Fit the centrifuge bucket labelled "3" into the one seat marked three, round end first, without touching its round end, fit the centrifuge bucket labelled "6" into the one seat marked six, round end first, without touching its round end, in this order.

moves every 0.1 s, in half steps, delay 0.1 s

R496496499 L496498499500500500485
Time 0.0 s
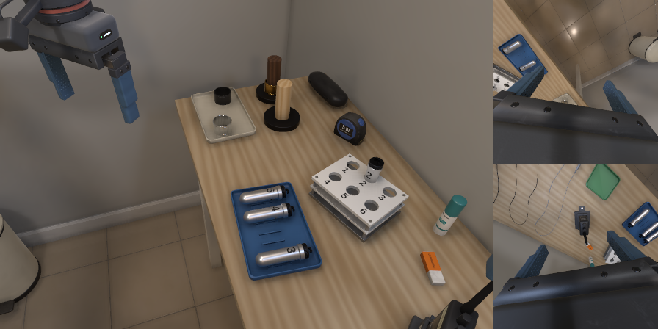C545 R567569283500600500411500546110e564509156 L446569353500600500411500546110e322533367

L515504496
L542514490500502500474
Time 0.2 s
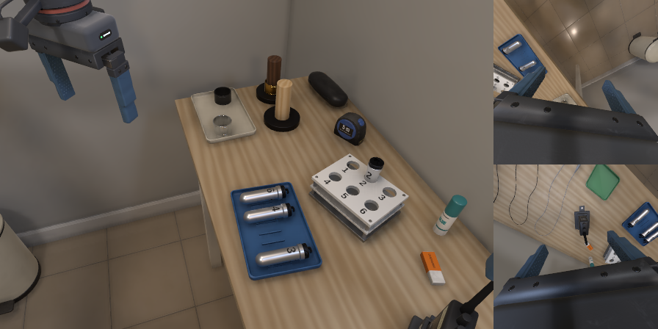C545 R567569283500600500411500546110e564509156 L447570353500600500411500545095e323533368

L567524483495510505500
R500498498 L584532480492520511484e613510518
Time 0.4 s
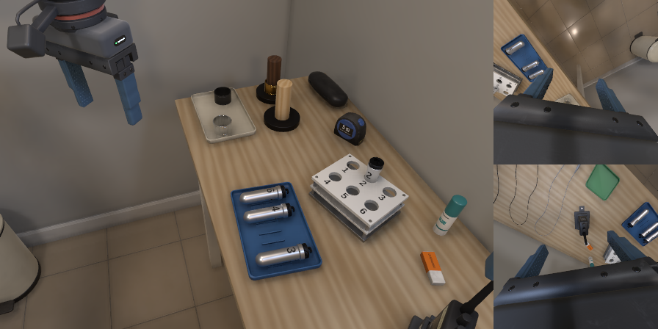C545 R567569283500600500411500546110e564509156 L454572352498600499412499548080e332534369

L590536480490526513500e623512513
L592540479488528514485e632518511
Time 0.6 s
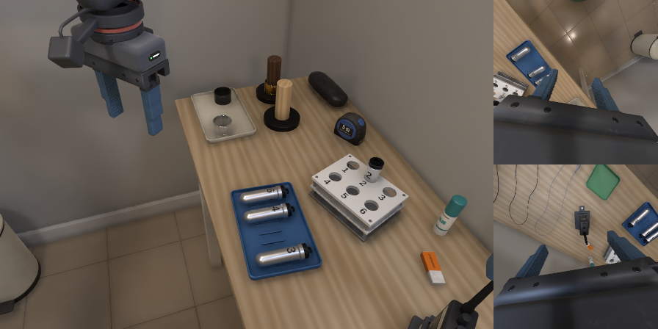C545 R568569283500600500411500546110e564509156 L464576350493600495417497556064e343534370

L590540478488530516500e634526507
L586540478488530516485e633530501
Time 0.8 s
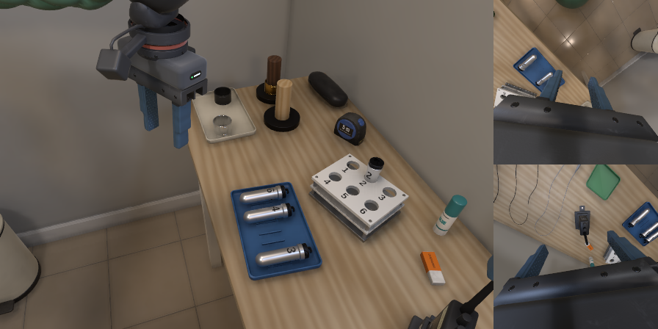C545 R568569283500600500411500546110e564508156 L474581348486599492424495565049e356536371

R494496499 L586544478488530516500e634534495
L586544480488530514500e630510480
